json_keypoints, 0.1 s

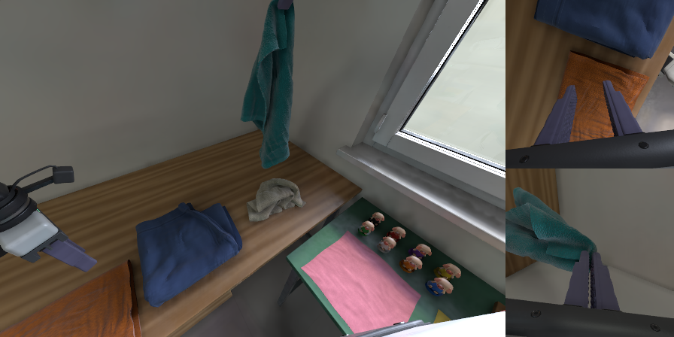R 595 -175 1398, 81 11 -58, 57 8 82, 4. L 373 325 972, 0 0 -100, -65 -76 0, 40. Base. Head -12 42. Camera 152 -18 1369, 73 -15 -67, -21 -98 0
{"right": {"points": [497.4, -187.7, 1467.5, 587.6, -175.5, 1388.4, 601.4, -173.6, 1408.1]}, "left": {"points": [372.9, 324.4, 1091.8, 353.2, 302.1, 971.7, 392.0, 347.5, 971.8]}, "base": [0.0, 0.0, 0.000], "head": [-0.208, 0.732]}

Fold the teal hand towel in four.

{"right": {"points": [496.9, -187.3, 1467.7, 588.1, -175.1, 1390.0, 600.3, -173.5, 1407.4]}, "left": {"points": [372.8, 324.5, 1091.7, 353.3, 302.1, 971.6, 392.1, 347.6, 971.8]}, "base": [-6.2, -0.3, -0.107], "head": [-0.206, 0.731]}
